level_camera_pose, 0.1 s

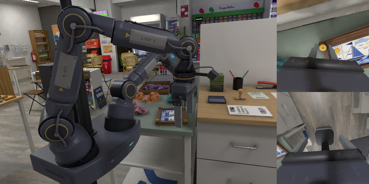R 134 270 589, 0 100 0, -51 0 -86, 110. L 296 533 1338, 0 100 0, -58 0 -81, 34. Base. Camera 576, -2 28 96, 100 8 0
R533567397500600500449500414110 L574633585500600500442500419034 B500500500

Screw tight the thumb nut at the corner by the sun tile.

L574633584500600500485500401034
